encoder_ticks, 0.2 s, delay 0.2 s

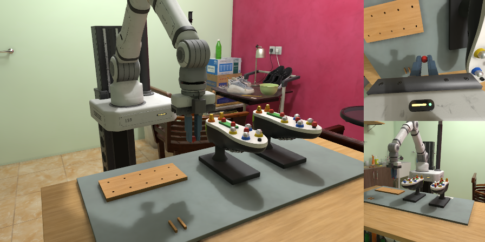R joints 2 37 94 0 50 7, 634 -24 174, -1 0 -100, 16 99 0, 14. Torso joints 541. Base. Camera 1236 -423 445, -82 49 -30, 52 85 -2
2075,2467,3113,2048,2618,2123,14,541,0,0,2048

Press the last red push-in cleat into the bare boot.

1995,2523,2941,2052,2733,2154,0,541,0,0,2048
